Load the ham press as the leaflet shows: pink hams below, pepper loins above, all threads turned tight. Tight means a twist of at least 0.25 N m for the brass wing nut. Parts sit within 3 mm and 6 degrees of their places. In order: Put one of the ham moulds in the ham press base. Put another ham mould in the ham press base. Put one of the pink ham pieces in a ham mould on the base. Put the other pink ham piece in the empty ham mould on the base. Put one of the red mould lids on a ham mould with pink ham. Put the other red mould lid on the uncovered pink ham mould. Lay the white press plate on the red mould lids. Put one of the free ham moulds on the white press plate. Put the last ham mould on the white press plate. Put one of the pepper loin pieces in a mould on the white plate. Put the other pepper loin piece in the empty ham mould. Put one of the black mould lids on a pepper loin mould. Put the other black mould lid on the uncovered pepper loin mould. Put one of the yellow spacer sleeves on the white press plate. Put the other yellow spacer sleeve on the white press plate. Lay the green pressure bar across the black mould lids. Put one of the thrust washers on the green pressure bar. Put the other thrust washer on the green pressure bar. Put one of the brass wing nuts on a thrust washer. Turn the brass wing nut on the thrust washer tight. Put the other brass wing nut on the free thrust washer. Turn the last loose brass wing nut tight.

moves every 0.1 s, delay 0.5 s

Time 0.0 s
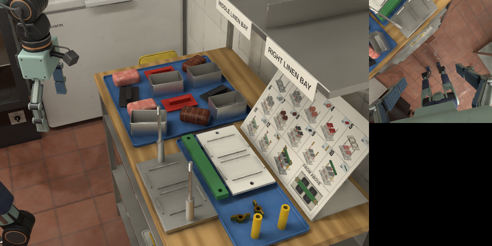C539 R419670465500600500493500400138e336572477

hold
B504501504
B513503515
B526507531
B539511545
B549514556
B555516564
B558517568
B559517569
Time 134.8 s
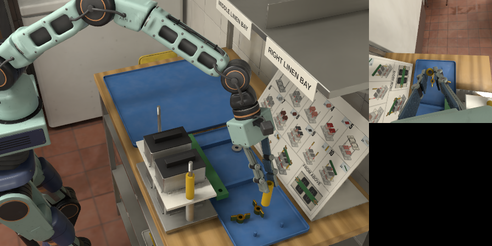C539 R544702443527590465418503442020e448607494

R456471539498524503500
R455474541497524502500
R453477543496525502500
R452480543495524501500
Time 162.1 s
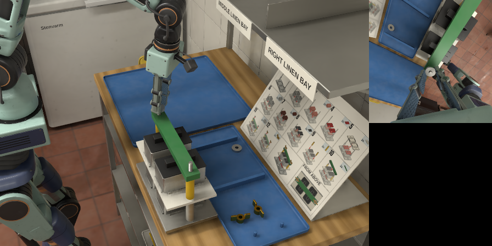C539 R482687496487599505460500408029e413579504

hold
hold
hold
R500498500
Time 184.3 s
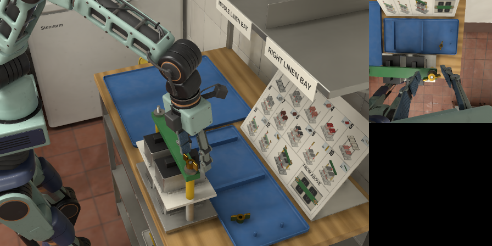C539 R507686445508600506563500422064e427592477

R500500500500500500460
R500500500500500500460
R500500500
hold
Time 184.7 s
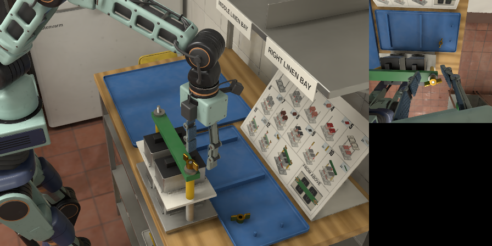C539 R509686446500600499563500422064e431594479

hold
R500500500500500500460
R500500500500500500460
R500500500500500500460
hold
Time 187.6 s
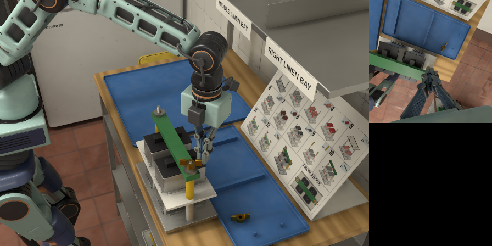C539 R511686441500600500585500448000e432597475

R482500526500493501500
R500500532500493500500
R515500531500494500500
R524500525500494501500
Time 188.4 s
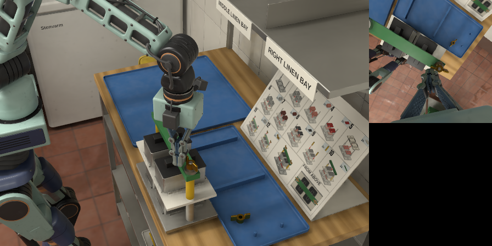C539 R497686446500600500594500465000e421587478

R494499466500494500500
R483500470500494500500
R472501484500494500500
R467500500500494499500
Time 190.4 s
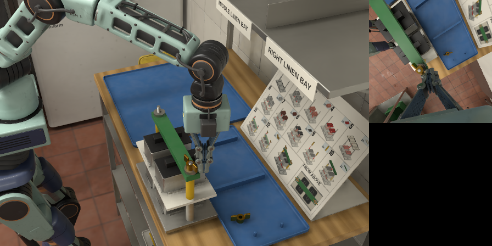C539 R508687435500600500599500511000e429597469

R510500531501494501500
R525500521500494501500
R533501509500494501500
R533502499500494500500
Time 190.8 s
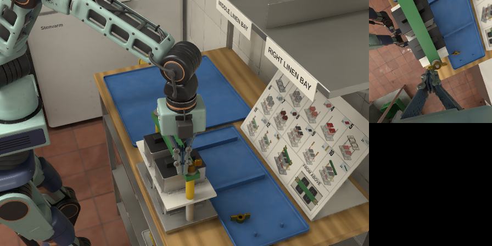C539 R496687439501600499598499520000e419588472

R520501495
R504500497500499499500
R488499503
R478499508
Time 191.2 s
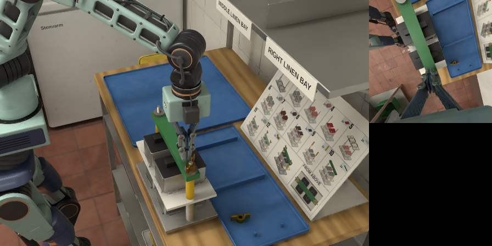C539 R503687448499600499596501529000e424591474

R483499506
R494500502500500500540
R500501500501500501540
R500500500501500500540
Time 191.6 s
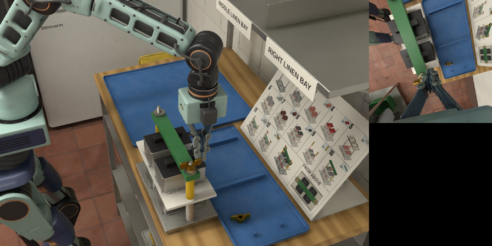C539 R507688448500600500595500532000e426593473

R500500500500500500540
R500500500500500500540
R500500500500500500533
hold
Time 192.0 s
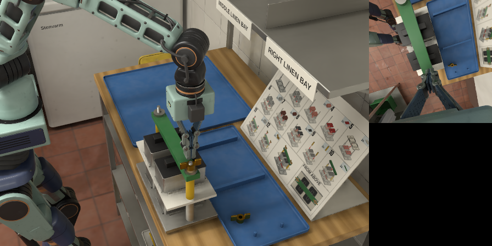C539 R502687449500600500595500532005e423590475

R500500500
hold
hold
hold
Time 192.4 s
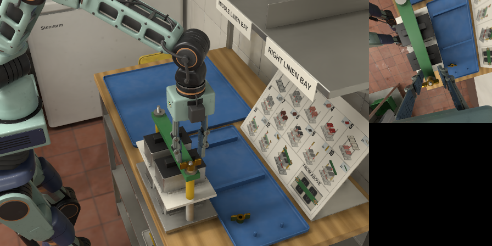C539 R502687449500600500595500532060e423590475

R501499490500499500500
R501498480
R501499479500499500500
R501500486500499500500
R500500493
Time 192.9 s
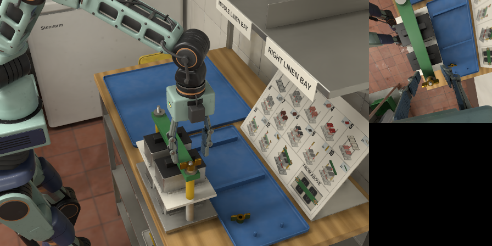C539 R502687449500600500595500532064e423590475

hold
R500500500
R500500501500500500481
hold
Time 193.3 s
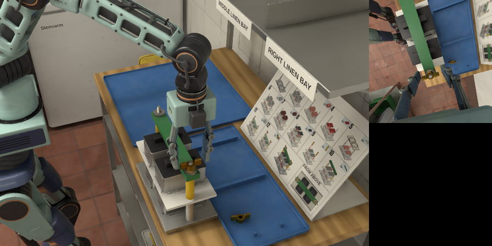C539 R503687442500600500594500534064e424592471

R500500500
hold
hold
hold
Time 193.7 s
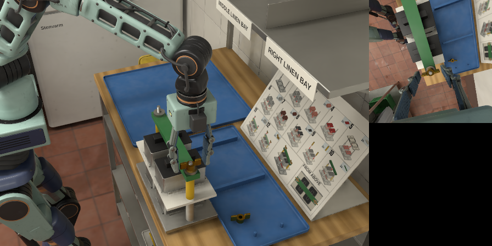C539 R503687441500600500594500534064e424592471

R501500500500503500491
R501500500500520500500
R501500500500539500500
R501500500499546500500
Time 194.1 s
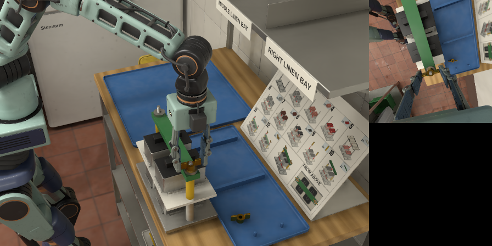C539 R502687441500600500594500534053e424592471

R500500500499548500500
R500500500500548500500
R500500500500547500500
R500500500500541500500
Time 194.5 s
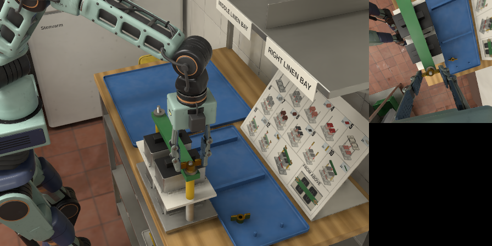C539 R503687441500600500599500514052e425592473

R500500500499534500500
R500500500499531500500
R499500500500528500500
R499500500500517500500
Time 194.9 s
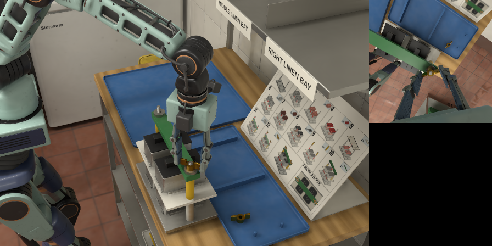C539 R503687441500600500583500445052e427591477

hold
hold
hold
hold
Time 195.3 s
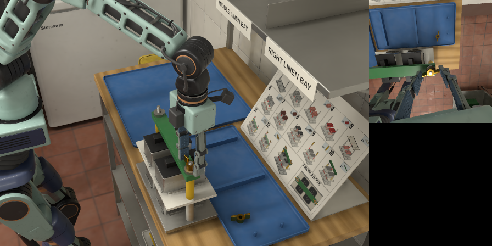C539 R503687441500600500545500411052e428592479

R499500501500501500511
hold
hold
hold
R501494499
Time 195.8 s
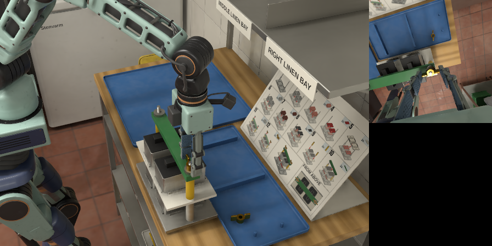C539 R503687441500600500537500407052e428591480

R500484499499498500500
R509478498498491500500
R525479496496482500500
R537493493495474501500
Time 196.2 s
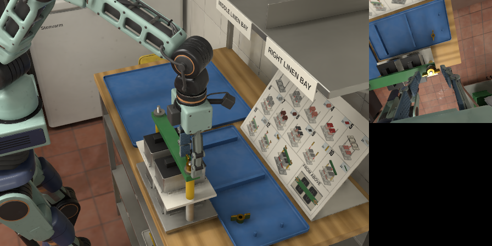C539 R503687441500600500536500407063e428591480

R541512491494470501500
R540528492494468501500
R535537494493468502500
R530542496493468502500
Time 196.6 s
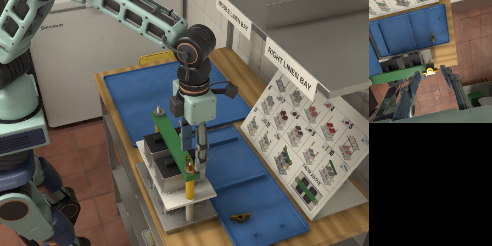C539 R508679440501600497549497413063e430592480

R527545498493467503500
R524547501493467504500
R521548505492468504500
R517548509492470504500
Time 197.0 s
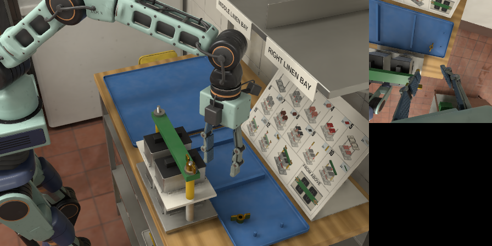C539 R524688437501599488583493445063e443606477

R511548512493472505500
R506541512495480504500
R502529510498490502500
R500515506
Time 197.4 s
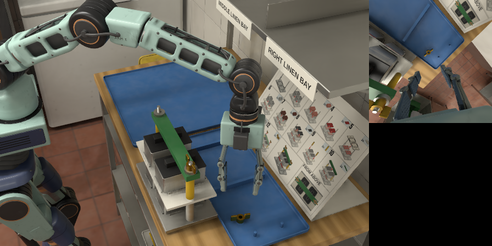C539 R535708437502598479600496491063e451618477

R500506502
hold
hold
hold
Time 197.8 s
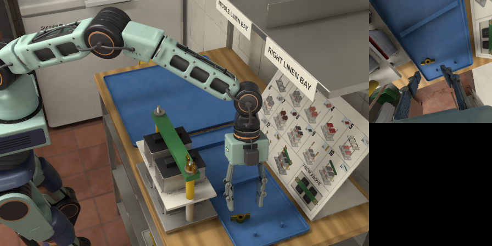C539 R538725442504596473598502521063e456625480

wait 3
R498506501499502502500
R496513501499504504500
R497518501499504503500
R498518500500503502500
R498514500
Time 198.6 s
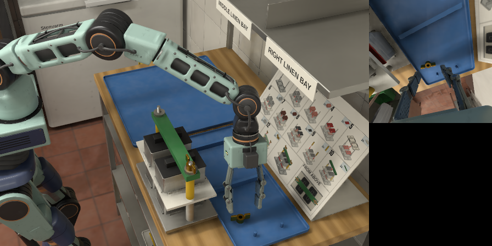C539 R538727443504596473598502522063e456626480

R499509499500500500482
R500505499
hold
hold
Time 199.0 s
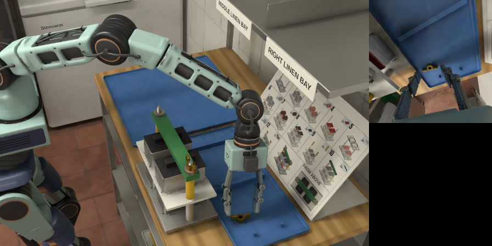C539 R537733443499596472598506517064e459632481

R500500500
hold
hold
R501490499500501500490
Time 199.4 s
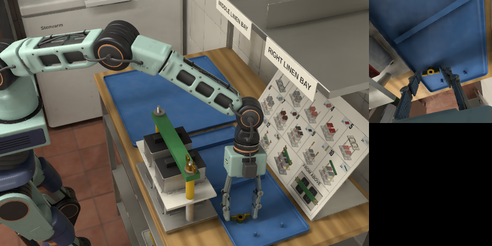C539 R536736443498596472598507516054e460634481

R502478497500504500500
R500462488501508500500
R495452479502513500500
R484448476502515499500
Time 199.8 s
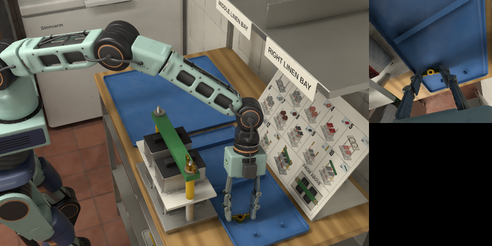C539 R536736443498596472598507516053e460634481

R473448479501516499500
R471446487501517500500
R477443496501517501500
R482444510501517501500
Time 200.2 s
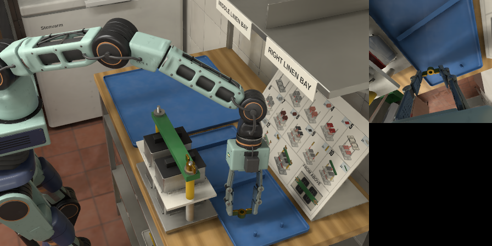C539 R537724440496596473599506508053e458630479

R484446523501517501500
R480458537500517501500
R475471548500517501500e479466521
R470484554500517502500
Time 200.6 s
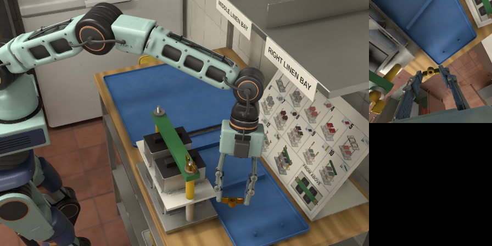C539 R526701432491597477598505483053e450616477

R469492556500517502500
R469499556500517502500
R469501557500517502500
R469503557500516502500
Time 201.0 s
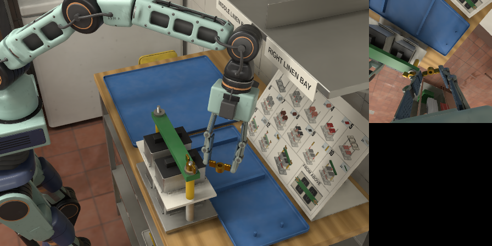C539 R518680443486597480591505458053e442603484

R470504556500515502500
R472505552499512502500
R475504547500508501500
R482503535500504501500
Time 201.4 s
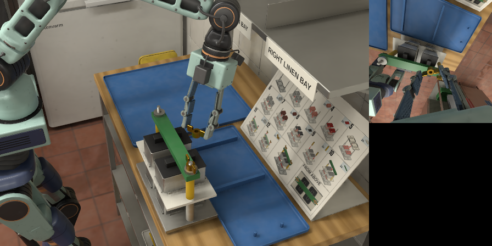C539 R502677470479597485575506434053e432591495

R489502521
R496502509
hold
hold
